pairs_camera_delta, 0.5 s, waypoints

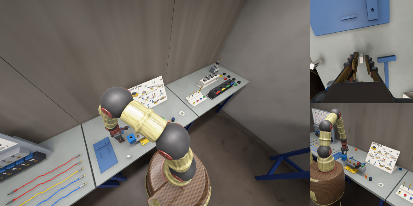R -299 324 926, 0 62 78, -44 -70 56, 25. Base. Camera 1822, 0 -63 -78

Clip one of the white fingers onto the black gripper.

position x=+0 y=+0 z=+1 rotation rx=-0.1 ry=-0.2 rz=+0.2 grip=-24 | base forward=+0 left=+0 turn_left=+0.0
